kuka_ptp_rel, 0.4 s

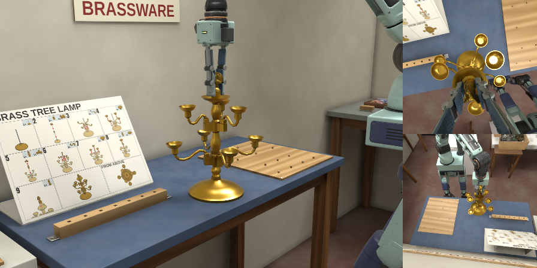R joints -31 30 6 82 -2 68 40, 471 324 303, 0 2 -100, -3 -100 -2, 27. Torso joints 401. Base. Camera -264 1295 460, 61 -76 -23, -78 -63 -1

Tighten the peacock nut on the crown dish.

PTP_REL {A1 0.05, A2 -0.01, A3 -0.02, A4 0.03, A5 0.11, A6 -0.07, A7 -0.02}
GRIP(44.8)
